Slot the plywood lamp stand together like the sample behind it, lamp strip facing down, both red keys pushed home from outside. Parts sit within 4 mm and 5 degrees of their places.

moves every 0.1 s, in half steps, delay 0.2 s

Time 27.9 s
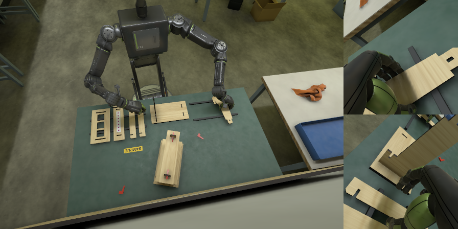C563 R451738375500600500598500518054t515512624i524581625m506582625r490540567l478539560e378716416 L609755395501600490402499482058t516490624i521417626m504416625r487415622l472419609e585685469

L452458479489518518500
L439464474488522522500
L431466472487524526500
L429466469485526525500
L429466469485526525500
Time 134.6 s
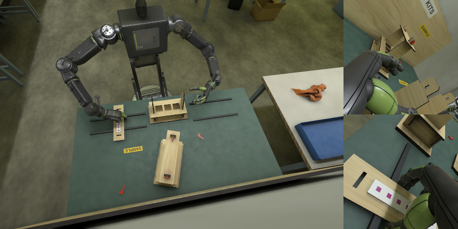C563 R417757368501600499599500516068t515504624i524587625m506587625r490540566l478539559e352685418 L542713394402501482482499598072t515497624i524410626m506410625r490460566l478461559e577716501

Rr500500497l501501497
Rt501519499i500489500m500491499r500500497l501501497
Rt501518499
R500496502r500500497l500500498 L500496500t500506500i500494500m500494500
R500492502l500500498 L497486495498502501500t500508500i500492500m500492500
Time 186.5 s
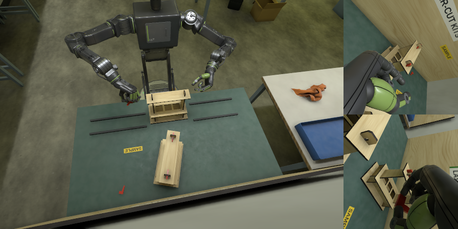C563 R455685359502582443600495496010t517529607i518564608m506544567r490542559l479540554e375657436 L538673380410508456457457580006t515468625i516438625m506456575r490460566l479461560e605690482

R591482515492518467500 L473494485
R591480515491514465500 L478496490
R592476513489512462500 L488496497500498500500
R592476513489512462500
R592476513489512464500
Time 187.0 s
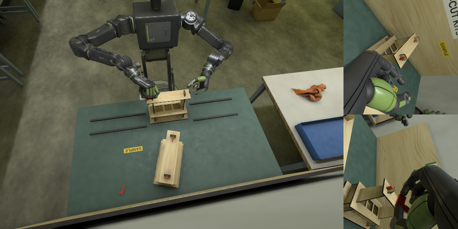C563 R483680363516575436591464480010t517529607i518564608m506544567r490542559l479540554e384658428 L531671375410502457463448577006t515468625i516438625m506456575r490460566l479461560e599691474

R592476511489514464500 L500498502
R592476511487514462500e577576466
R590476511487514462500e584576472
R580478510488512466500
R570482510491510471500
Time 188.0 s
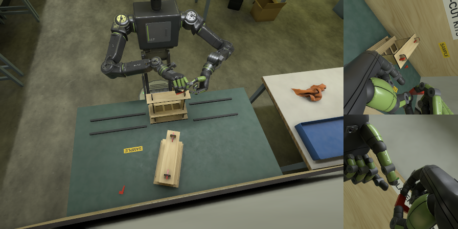C563 R522671367536552422557422475010t517529607i518564608m506544567r490542559l479540554e415686418 L532671375410502457463448577006t515468625i516438625m506456575r490460566l479461560e599691474

hold
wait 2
L498498501
L496498501
hold
hold
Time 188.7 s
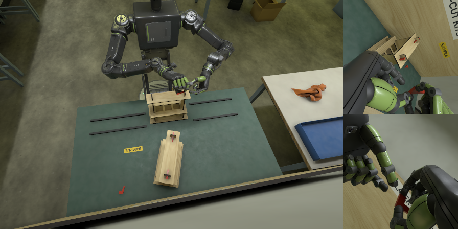C563 R522671367536551422557421476010t517529607i518564608m506544567r490542559l479540554e416687418 L532671375410502457463448577006t515468625i516438625m506456575r490460566l479461560e599691474

hold
L492496500498500500500
L486496497495502497500
L478496490493502496500
L472494487493500496500
L469496486
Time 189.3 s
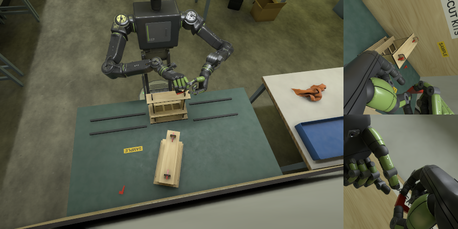C563 R522671367536551422557421476010t517529607i518564608m506544567r490542559l479540554e416686418 L529671374409502458462451579006t515468625i516438625m506456575r490460566l479461560e598692472

L472498489499500498500t500494500i500503501
L479498495
L488498499t500494500i500505500
L494498500t500495500i501507500
Lt500495500i501507500
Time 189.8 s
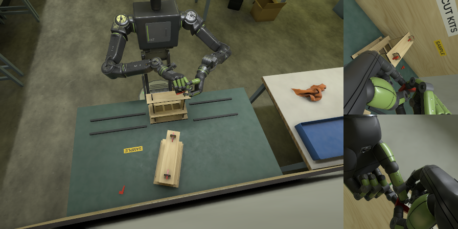C563 R522671367536551422557421476010t517529607i518564608m506544567r490542559l479540554e416686418 L524671371409502458462453579000t515463625i516441626m506456574r490460566l479461560e594693467

Lt500497499i501503499
Lt500493497i501507497m500500498r500500499l500500499
Lt501487495i502511495m500500497r500500497l500500497
Lt502485494i502511494m500500497l501500497
Lt502484494i502513494m500500497r500500497
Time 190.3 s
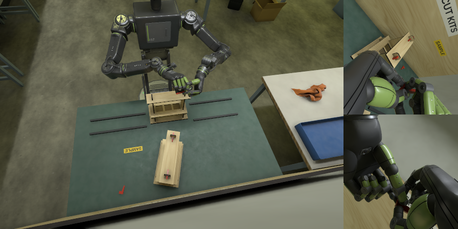C563 R522671367536551422557421476010t517529607i518564607m506544567r490542559l479540554e416686418 L524671371410502458462453579000t515462625i516446626m506456573r490460566l479461559e594693467

Lt501484495i502515495m500500497r500500497l501499497
Rt500501499i500497499 Lt502485496m500500497
Ri500499500 Lm500500497r500500497l500500498
Rt500499500i500501500 Li503517494m500500497r500500497l500500498
Rt500496501i500503500
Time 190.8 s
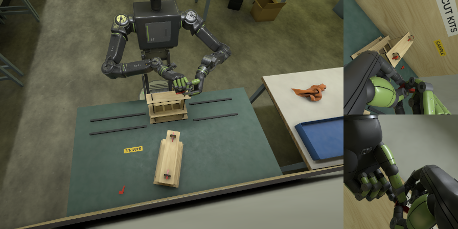C563 R522671367536551422557422476010t517529607i518564608m506544567r490542559l479540554e416686418 L524671371409502458462453579000t514459625i516444627m506456568r490460561l479460555e594693467

Rt499494501i499506500 Lm500500497r500499497l500499498
Rt499494500i499507500m500500503r500500502l500500502
Rt499497499m500500505r500500503l500499504
Rt500499499m500500506r500500504 Lm500499498r500499499l500499499
Rl501499503
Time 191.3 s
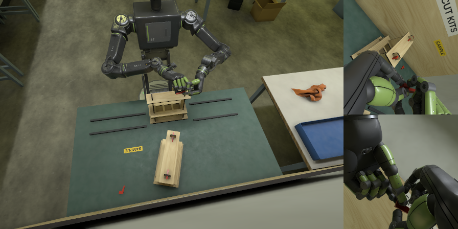C563 R522671367536551422557421476020t517522607i517570608m506543568r490541560l478540555e416687418 L524671371409502458462453579000t514460625i516444627m506456564r490459557l479459552e594693467

Rm500500503r500500502
Rr500500502 Lt504485495r499499499
Rl500500501
R497496503
R495492511r500499501
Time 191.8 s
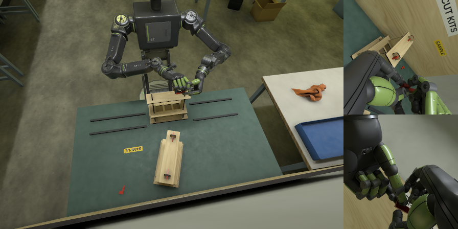C563 R522671367536551422557421476021t517522607i517572608m506543574r490541565l479539559e416686418 L524671371409502458462453579000t515460625i516444626m506455563r490458556l478459551e594693467

R491488520 L499498504498500500500
R484484529502502500500r500499501 L502500507497502497500
R477484533506504501500e490480498 L510506511496504493500
R474492530512510501500 L524518521495506486500
R474506522519514499500 L536528530492510482500
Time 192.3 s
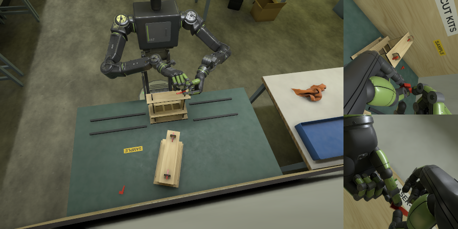C563 R520669371536552422557422474021t517522607i517572608m506543574r490540566l478539559e415686418 L524671371409503458462455581000t515460625i516445626m506455563r490458556l478459551e594693468

R474518514525518498500 L546536539488512474500e538488553
R473528508529522499500 L551540544487512470500
R472532503531524500500 L549544550485508469500
R472534503531522500500 L546544555485504469500
R470532503531522500500 L542546560486498467500
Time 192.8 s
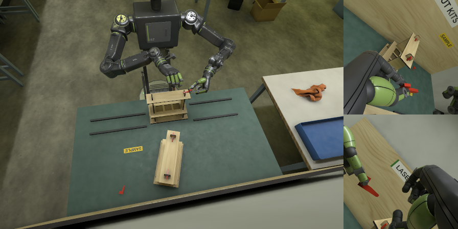C563 R512674375524567430550429450021t517522607i517572608m506543574r490540566l478539559e415684418 L535681381408519466461470587000t515460625i516445626m506455563r490458556l478459551e603691480

R470532503532524498500 L538546561484494467500
R470534503532524498500e515498498 L527544555487494472500
R469534500531524500500e511500499 L514540541489496477500
R469532498531524500500e513504499 L498534524493498486500
R471534501531522500500 L486528513496498493500
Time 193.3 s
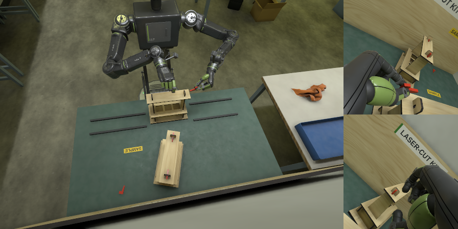C563 R505684377512585448536448423021t517522607i517572608m506543574r490540566l478539559e418686417 L546695395417539460454494589000t515460625i516445626m506455563r490458556l478459551e611688500

R471538501529520499500 L482520506
R473538501525520498500 L485510500
R481538501519516499500 L490502499
R487536503512510501500
R493528502
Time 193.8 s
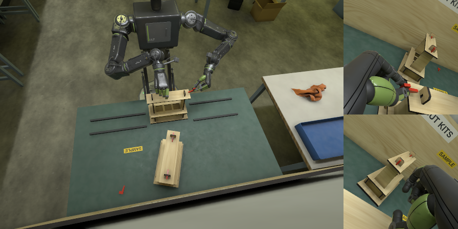C563 R497695377505595471519470406021t517522607i517572608m506543574r490540566l478539559e420688418 L543701397420543458453499588000t515460625i516445626m506455563r490458556l478459551e610690503

R496520501
hold
R498500501500500498500
hold
R498498501500500500500
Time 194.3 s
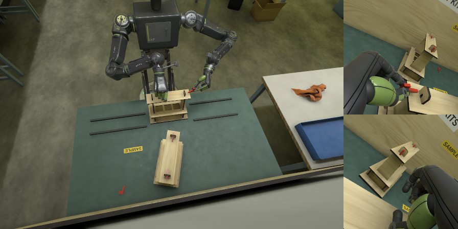C563 R497701377503596474517474405021t517522607i517572608m506543574r490540566l478539559e420692419 L543701397420543458453499588000t515460625i516445626m506455563r490458556l478459551e610691502

hold
hold
hold
R496498501
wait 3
R497500503 L495500503500498498500
R499504504 L491502502500496498500
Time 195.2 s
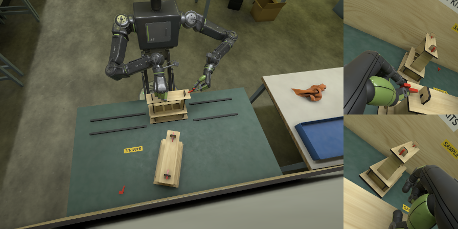C563 R496701377504597474516474405021t517522607i517572608m506543574r490540566l478539559e420692419 L543701397420543458453499588000t515460625i516445626m506455563r490458556l478459551e610691502

R499510506 L487504503502494500500
R500514506 L484506504504492501500
R499516504 L483506504504492501500
R500516502 L483506502504492501500
R498514501 L487504501504492499500e495510488
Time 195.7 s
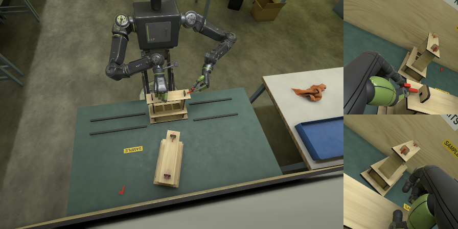C563 R497703378504597474516474405021t517522607i517572608m506543574r490540566l478539559e419693419 L542702397422543455449497586000t515460625i516445626m506455563r490458556l478459551e609693501

R498510501 L491502502t504485494r500499500
R497506503 L493498502500498500500
R497504503
R498504501 L498498501
hold
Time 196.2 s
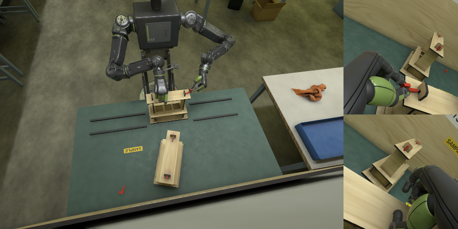C563 R497707378504597474516474405020t517522607i517572608m506543574r490540566l478539559e419695420 L539703397424545452445495583000t516460625i516445626m506455563r490457556l478459551e608696499

hold
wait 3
R498502501 L498498501499500498500
L498498501497500497500
L498498501497502497500
L498498501496502499500
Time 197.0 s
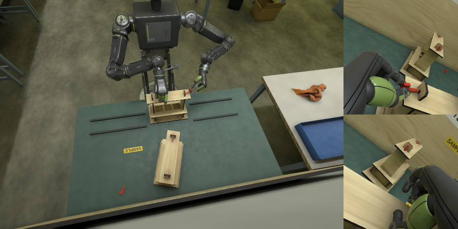C563 R497707378504597475516474405020t516522606i517572608m506543574r490540566l478539559e419695420 L539704397425545452445496583000t516460625i516445626m506455563r490457556l478459551e607697499

L498498501497500497500
Rt501500500 L498500501497500497500
L498498501497502497500
L498498501497502497500
L498498501497502497500
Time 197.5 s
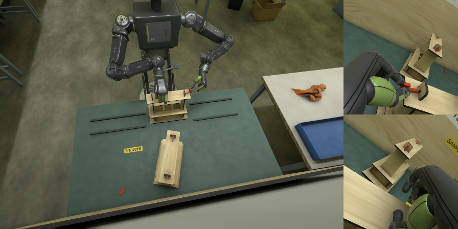C563 R497707378504597475516474405020t517522606i517572608m506543574r490540566l478539559e419695420 L539704397425545451445500584000t516460625i516445626m506455563r490457556l478459551e607697500

L498500501496500499500
L498500501496500499500
L495498503497502497500
L496498501497502497500
L496498501
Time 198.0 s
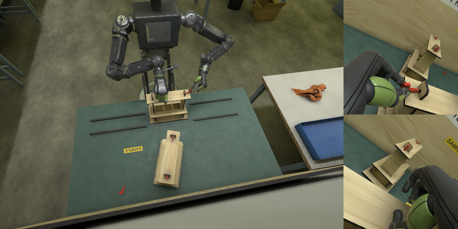C563 R497707378504597475516474405020t517522606i517572608m506543574r490540566l478539559e419695420 L539704397425544451446503584000t516460625i516445626m506455563r490457556l478459551e607698500

L494498500498500500500t502485495
L493498502
hold
L497496503500502500500
L498496501500506500500
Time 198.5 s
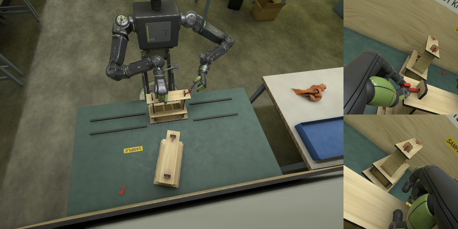C563 R497707378504597475516474405020t517522606i517572608m506543574r490540566l478539559e419695420 L538704397425544450447505585000t516460625i516445626m506455563r490457556l478459551e607698500

L499498496500514500500
L500500492500520500500
L501498490500522498500
L501498490500522498500
L499500489500522500500
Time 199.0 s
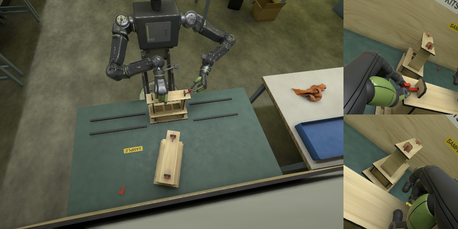C563 R497707378504597474516474405020t517522606i517572608m506543574r490540566l478539559e419695420 L538704397421544458455505589000t517461625i516445626m506455563r490457556l478459551e608694500

L499500489500522500500
L498500491500518500500
L498498493500514500500
L497498497500508500500
L496498499498504500500
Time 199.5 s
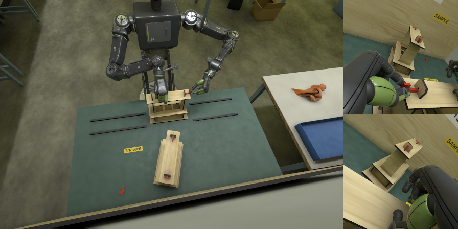C563 R497707378504597475516474405020t517522606i517572608m506543574r490540566l478539559e419695420 L539704394414544474473505596000t517461625i516445626m506455563r490457556l478459551e610685496

hold
Lt500485495
hold
hold
L496498501t500492497i501508497
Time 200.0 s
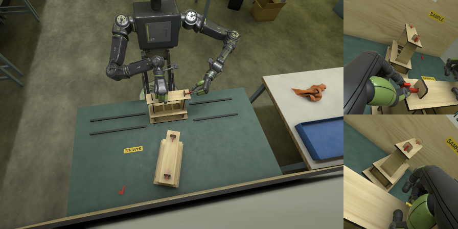C563 R497707378504597475516474405020t517522606i517572608m506543574r490540566l478539559e419695420 L539704394413544477477506597000t516461625i516445626m506455563r490457556l478459551e610685495

Lt501500500i500501500
Lt500502500i500498500
Lt501504500i500496500
Lt500509499i499490499m500501503r500501502l500501501
Lt499508499i498488499m500501507r500500504l500501504
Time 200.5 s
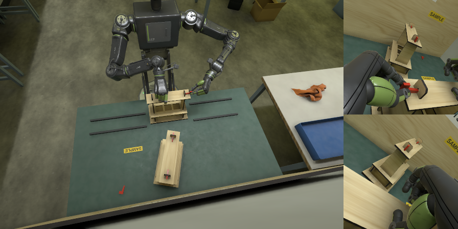C563 R497707378504597475516474405020t517522606i517572608m506543574r490540566l478539559e419695420 L539704394413544477477505597000t516463625i516444627m506455563r490457556l478459551e610685495

Lt499504500i500494498m500501507r500501503l500501503
Lt499500500i500500499m500500503r500502506l501501505
Li500503500m500500502r500502505l501501504
Rt500499500 Lm500500502r500501505l501501504
L500496502i500502500r500500502
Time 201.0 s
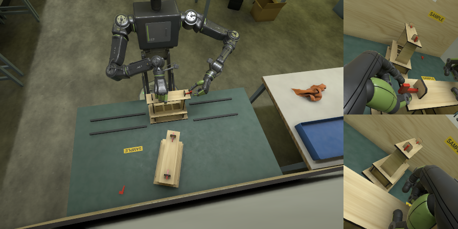C563 R497707378504597475516474405020t517522606i517572608m506543574r490540566l478539559e419695420 L539704394413544477477506597008t516469625i515436625m507456569r490459562l478460556e610685495

L503494503m500500502r500500502
R498500501 L511490505m500500502l500500501
R498496501 L523486508m500500502
R500486502 L536482513502496499500m500500502
R500472502e504480493 L549478519504492501500
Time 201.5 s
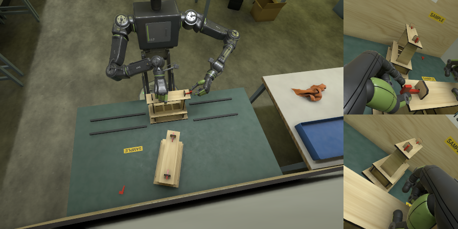C563 R497707378504597475516474405021t517522606i517572608m506543574r490540566l478539559e419695420 L542703394413544477477505597007t515469625i515438626m507457573r490460566l479461560e611684497

R495460503501500496500t500501500 L559478526506484501500
R487454501502500492500 L564482531506476501500
R479456501502502484500 L565486535508470502500
R469464500502504476500 L565488535510466502500
R463474499504504470500 L567488536512464501500
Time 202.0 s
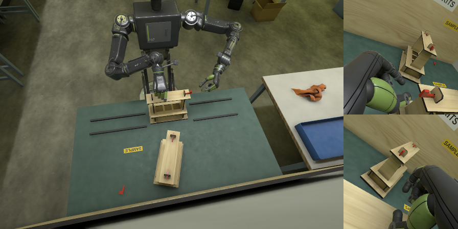C563 R496699378507597475515475404020t517522606i517572608m506543574r490540566l478539559e419691419 L556699400417544467463501593007t515469625i515438626m507457574r490460566l479461560e614678507

R459480498507504467500 L567488536512464503500
R457480497505504464500 L567488536512464503500
R457482499506504462500 L567488536512466503500
R459482500506504462500 L568488534512466503500
R459482500505506464500 L568488534512464503500e491476541
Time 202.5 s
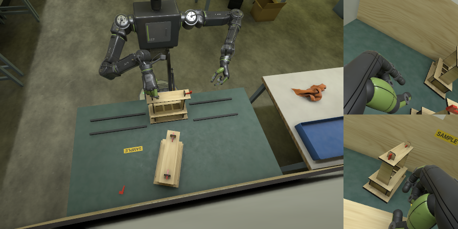C563 R487692377535591479504476403020t517522606i517572608m506543574r490540566l478539559e407696423 L576696408431548446435491575007t515469625i515438626m507457574r490460566l479461560e614667524

R457484499505506464500e450522533 L568486534510464502500e490484541
R457484499508504463500 L567488536510464502500
R459484500506504462500 L565488535512464503500
R459484500505504464500 L566488533512464503500
R459486500505504464500 L568488532512464501500
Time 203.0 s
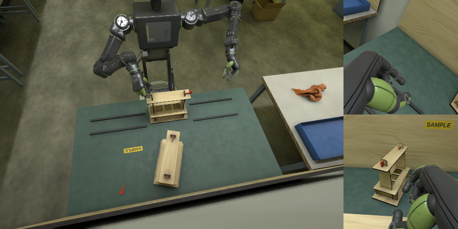C563 R477687376565573481491483402020t517522606i517572608m506543574r490540566l478539559e392704434 L597693418452553430413482546007t515469625i515438626m507457574r490460566l479461560e611660537

R461486498505504464500 L568486532512466501500
R461486498506504462500 L566486533512466503500
R461484500506504462500 L566488533510464502500
R461486500507504467500 L566488532510464501500
R465488501506504470500 L566486532512464501500
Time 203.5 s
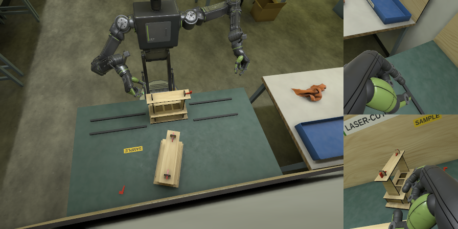C563 R468683376584551482483492402020t517522606i517572608m506543574r490540566l478539559e385710442 L614691425473559424404477516007t515469625i515438626m507457574r490460566l479461560e609657541

R473490499504504476500 L566488532512464503500
R484492500502502484500 L566488532512464503500
R491494502501502490500 L567488530512464501500
R496498501 L567490530512464501500
L567490530510464502500
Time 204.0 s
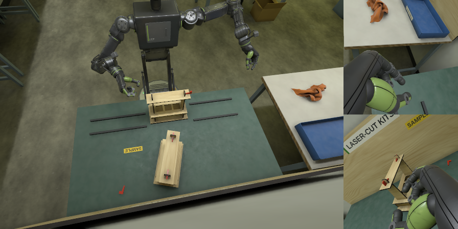C563 R462680375593532480479500402020t517522606i517572608m506543574r490540566l478539559e382715450 L634688434497567426405476481007t515469625i515438626m507457574r490460566l479461560e609657540

L567488530510464502500
L563488529510466501500
L555488527510470501500
L542490521508476502500
L528494513506484501500
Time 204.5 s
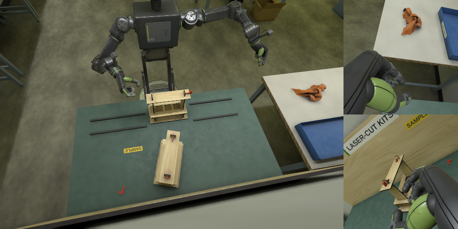C563 R462680375593531480479500402020t517522606i517572608m506543574r490540566l478539559e382716451 L654686442520574436418478448007t515469625i515438626m507457574r490460566l479461560e612660533

L514496508502490499500
hold
hold
hold
hold
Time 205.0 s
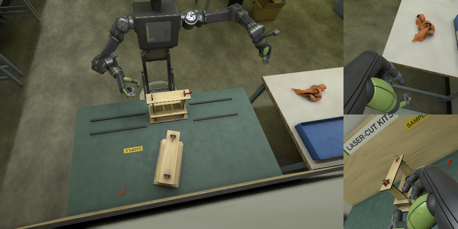C563 R462680375593531480479500402020t517522606i517572608m506543574r490540566l478539559e382716451 L659685444525576440422479441007t515469625i515438626m507457574r490460566l479461560e613662530

hold
L496496501
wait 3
L498496501t500501500i500498500
Lt499510502i499487502
Lt499525502i499472502
Lt500536500i500464499
Lt501533497i501470496
hold
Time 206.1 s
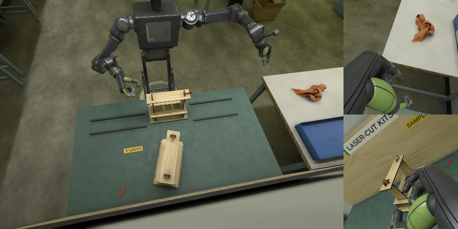C563 R462680375593531480479500402020t517522606i517572608m506543574r490540566l478539559e382716451 L659685444525576440422479441024t514479626i515424628m507457574r490460566l479461560e613662530

hold
Lt500503499
hold
hold
Ri500500501
Rt501497506i499505508
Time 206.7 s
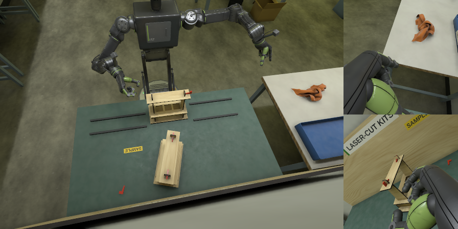C563 R462680375593531480479500402020t517522606i517572608m506543574r490540566l478539559e382716451 L659685444525576440422479441071t515512623i516395624m507457574r490460566l479461560e613662530

Rt502487515i498516516
Rt501475517i498527515
Rt499472510i500526506
Rt498479502
Rt497490499
Rt498496499i500504499
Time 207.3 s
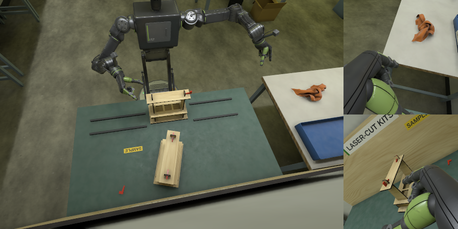C563 R462680375593531480479500402065t517492624i515602625m506543574r490540566l478539559e382716451 L659685444525576440422479441071t515512623i516395624m507457574r490460566l479461560e613662530

hold
hold
hold
B502499497
B506497490
B511494480
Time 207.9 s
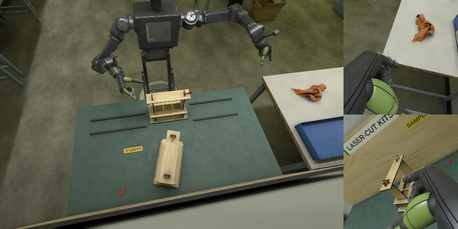C563 R462680375593531480479500402071t515488623i515604624m506543574r490540566l478539559e382716451 L659685444525576440422479441071t515512623i516395624m507457574r490460566l479461560e613662529

B517492470
B522489461
B527486453
B530483445
B534481438
